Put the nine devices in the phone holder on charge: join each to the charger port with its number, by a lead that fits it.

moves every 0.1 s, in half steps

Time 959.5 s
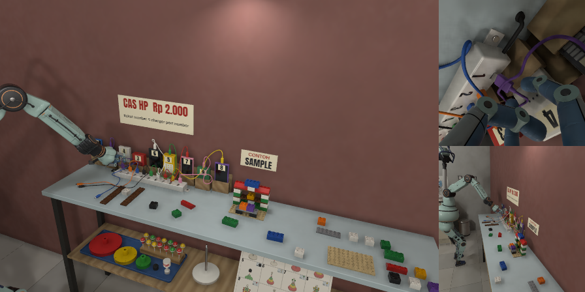C524 R373690627538568562513429569031t500528602i518511647m482510646e296584558

R500500500
hold
hold
R500500502498500500500
R501502504496500499500
R503502505496500499500
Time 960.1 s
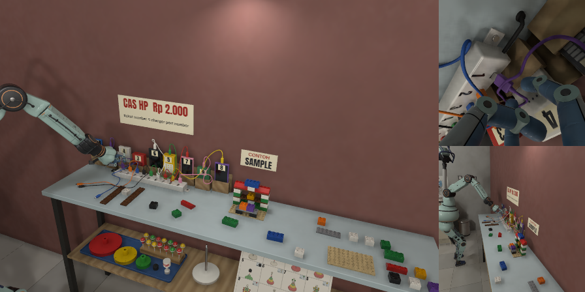C524 R373690628538569561513430570031t500528602i518511647m482510646e296585558

R501504504496500497500
hold
R500500500498500500500
hold
R500500500
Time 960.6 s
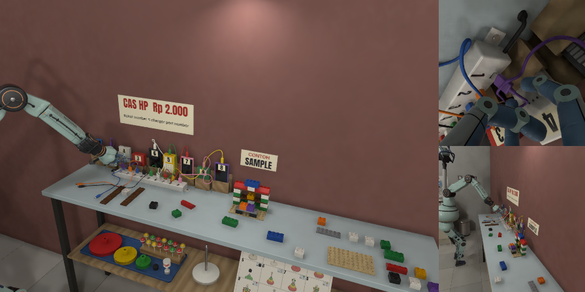C524 R373690628539570560512432572031t500528602i518511647m482510646e296585559

hold
hold
Ri491495498m510495497
Ri487492493m513492493
Ri487492493m513492493
Ri487493492m512493492
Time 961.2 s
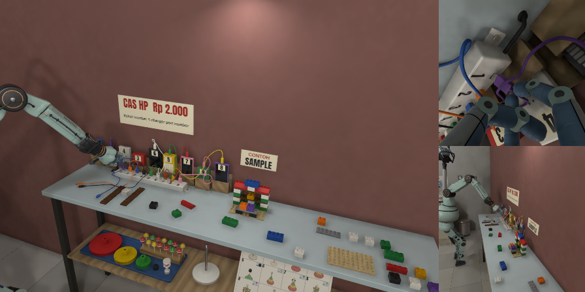C524 R373690628539570560512432572014t500528602i508504642m493504641e296585559

Ri488493491m512493491
Ri488494491m512494491
Rt500500498i488496492
Rt500500497m512497492
hold
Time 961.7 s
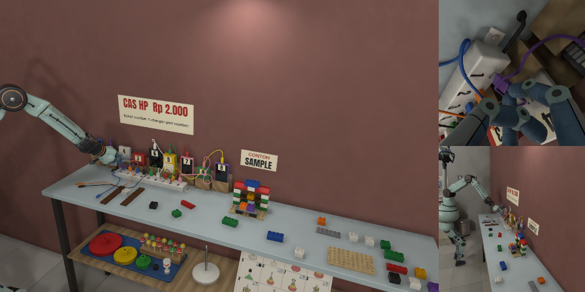C524 R373690628539570560512431572012t500528600i507501640m493501640e296585559

Ri487498493
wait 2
R504502499501500506500
R509502498504500511500
R511504498506500513500
R509504496504500513500
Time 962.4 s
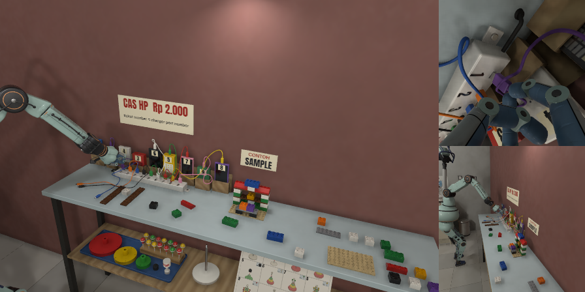C524 R374690628534571562517430570012t500528600i507501640m493501640e298586558

hold
R502506498
R502506500500500502500
hold
hold
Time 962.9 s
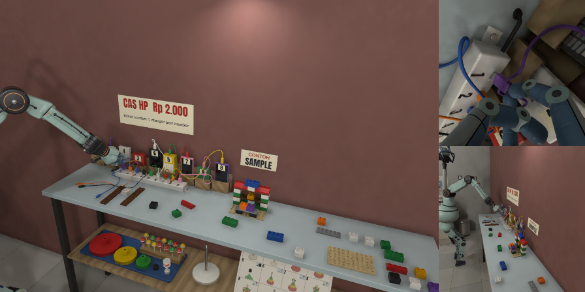C524 R375690628532571563519431569012t500528599i507501640m493501640e299587557

R505504497503500505500
R507504495504500511500
R509506496504500513500
R509506496504500513500
hold
